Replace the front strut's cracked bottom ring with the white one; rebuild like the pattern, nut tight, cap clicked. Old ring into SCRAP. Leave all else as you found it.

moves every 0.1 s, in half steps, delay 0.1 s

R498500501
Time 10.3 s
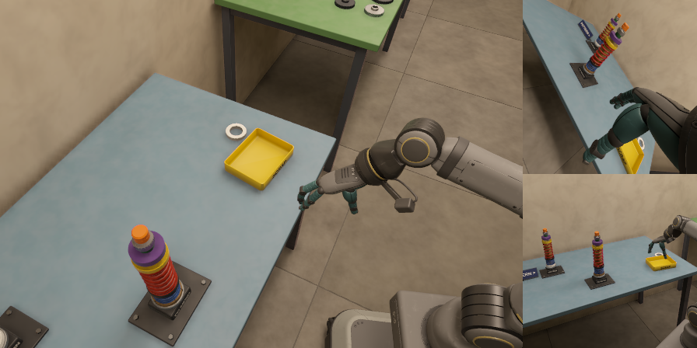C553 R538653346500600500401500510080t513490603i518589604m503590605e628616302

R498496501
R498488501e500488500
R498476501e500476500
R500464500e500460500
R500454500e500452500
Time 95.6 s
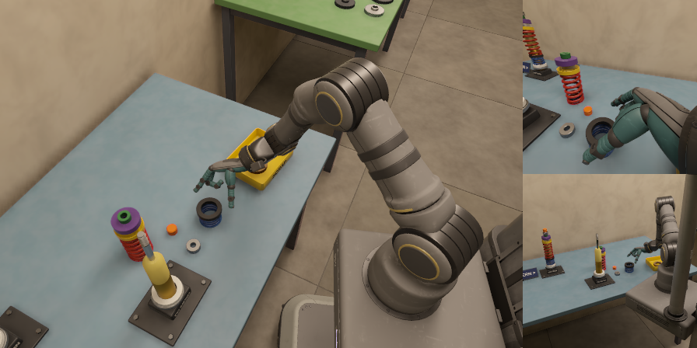C553 R480692381466573440413499549059t513490603i513588604m506536562e538596361

R514562534496518501500
R502550509498512501500
R500526500
hold
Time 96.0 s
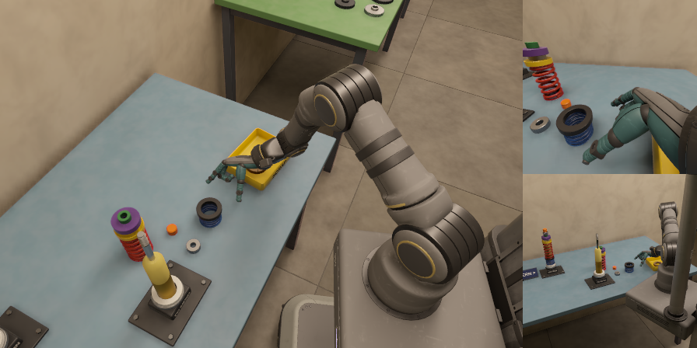C553 R483701388459571442418500557059t513490603i513587604m506536562e538603365

R499500498500500500500
hold
hold
hold
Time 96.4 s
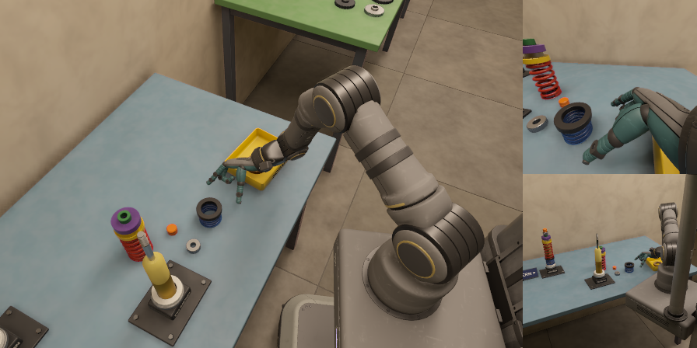C553 R483702388459571442418500558059t513490603i513587604m506536562e538603365

Ri501502500m499500504
Ri503502500m499505520
Ri505501500m499520536
Ri506500500m497546536
Rm500544522
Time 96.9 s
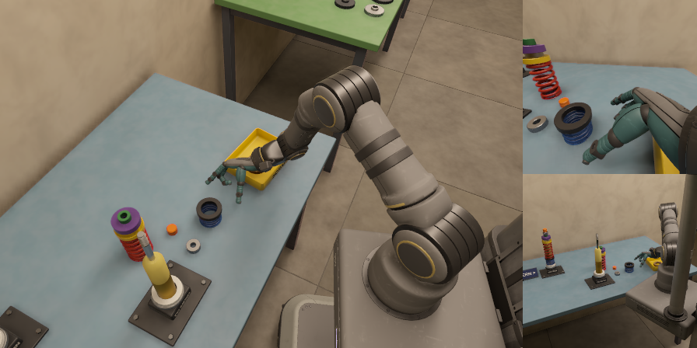C553 R483702388459571442418500558065t513490603i517588604m503546592e538603365

Rm503534507
hold
hold
R486512476t500502501i500499500m500498499
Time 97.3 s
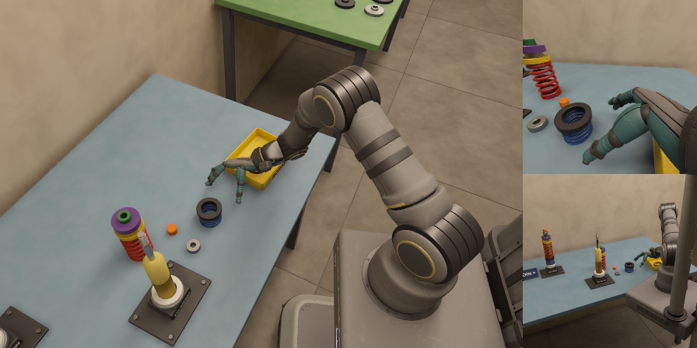C553 R483702388459571442418500558080t513489603i520585605m505589606e538603365

R470526452t500505501i500497500m500496499
R459534435i500498499
R461532441t500505501m500495500
R471524457m500494500
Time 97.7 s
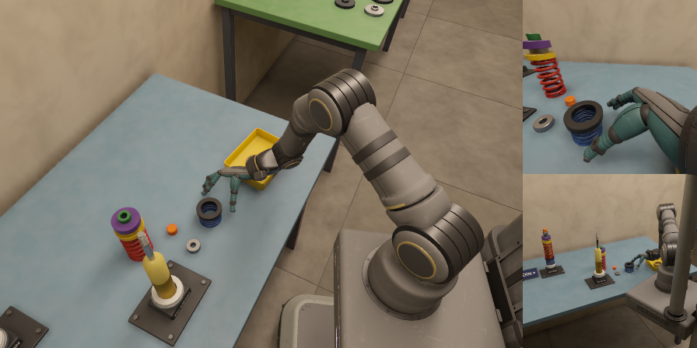C553 R478706380459571442418500558077t513493604i520581606m505585605e535605364

R482516474t500503500i500497499
R490506487t500503500i500494500m500495500
R496502495i500494500m500495500
Rt500502499i500494500m500495500
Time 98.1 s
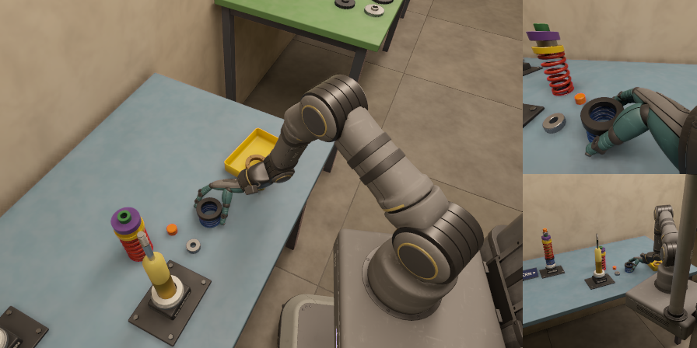C553 R475709375459571442418500558067t513498605i520577605m505578605e533606363

R500500500t500503499i500494500m500495500
Rt500505500i500494500m500495500
Rt500506500i500494500m500495500
Rt500506500i501500500m500495500
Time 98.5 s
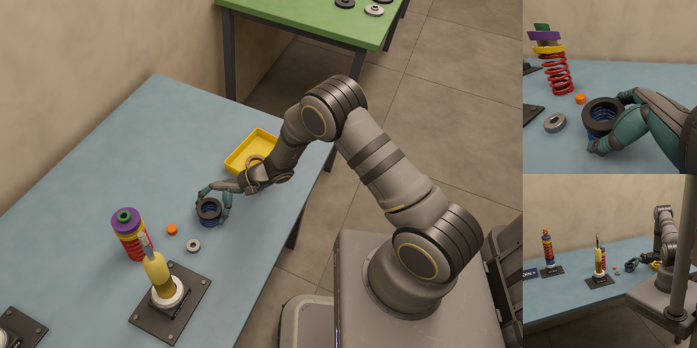C553 R475709375459571442418500558056t513502604i520571605m505572605e533606363

Rt500501500m500495500
Rt500502500i500498500m500499500
Rt500511500i499494500m500496499
Rt500520499i499490500m500493499
Rt501525498i499489499m500490498
Ri499489499
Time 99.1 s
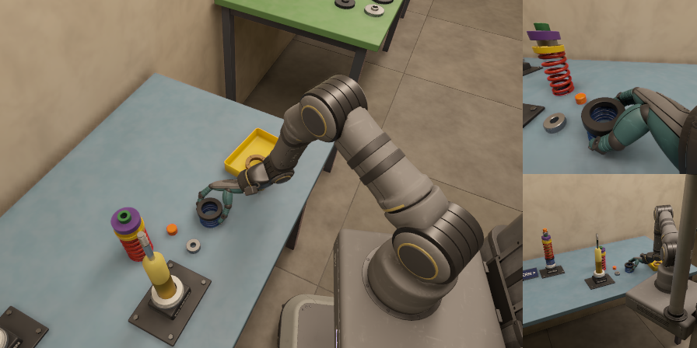C553 R475709375459571442418500558051t513505604i520569605m505569605e533606363

Rt501524497i499487498m500488497
Rm500488498
R500496500
R500472500
R500442500500498500500
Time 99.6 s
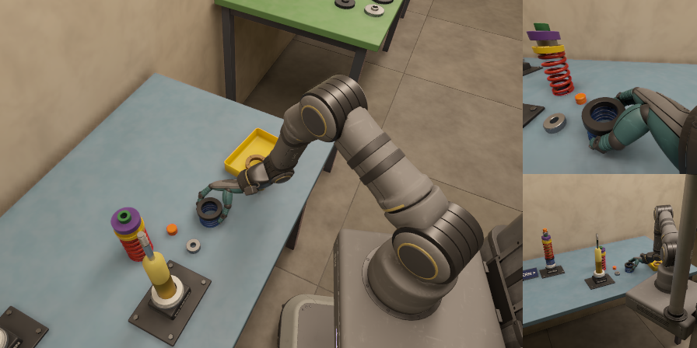C553 R475708375459571442418500558051t512505605i520569605m505569605e533605363

R498408501500496500500
R498386501500492500500
R497374500500490500500
R499370498500488500500
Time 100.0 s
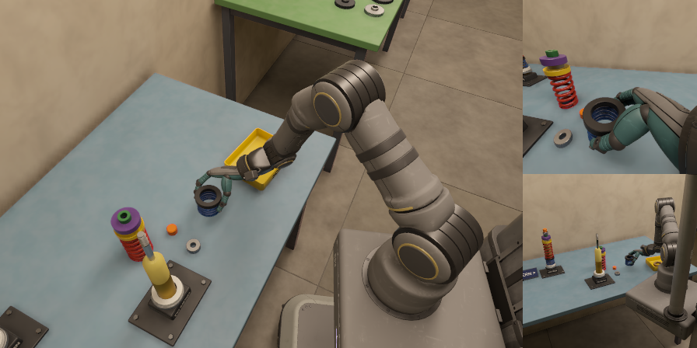C553 R475690375461571441416500555051t512505605i520569605m505569605e538591356

R497372500500486500500
R498372501498486501500t503524497i499488499
R498372501498488501500
R498370501498488501500
